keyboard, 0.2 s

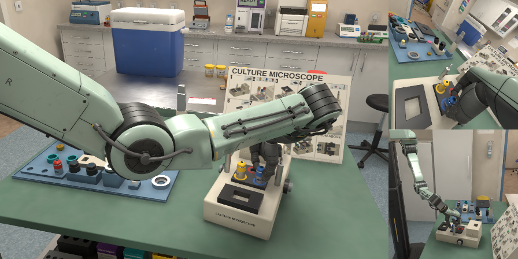R 186 444 656, 0 100 2, -27 -2 96, 15, tips 20 33 149, 21 81 150, 8 54 84, -13 50 75. Camera 561, 1 45 89, 100 -3 0

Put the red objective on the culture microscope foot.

> x1 thumb 0 -1 0 index -1 -1 0 middle 0 -1 5 ring 0 -1 4
